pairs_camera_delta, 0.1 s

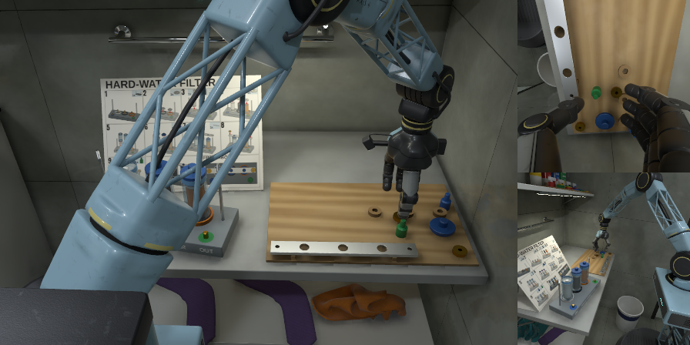R 322 53 1073, 2 81 59, 16 -58 80, 67, tips 0 -46 176, 30 44 178, 0 44 178, -30 44 178. Base. Camera 780, -3 -81 -58

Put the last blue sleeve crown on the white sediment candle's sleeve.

position x=+57 y=+14 z=+6 rotation rx=+0.0 ry=-2.1 rz=-2.4 grip=+1 thumb thumb_x=+0 thumb_y=-1 thumb_z=+0 index index_x=+0 index_y=-1 index_z=+0 middle middle_x=+0 middle_y=+0 middle_z=+0 ring ring_x=+0 ring_y=+0 ring_z=+0 | base forward=+0 left=+0 turn_left=+0.0
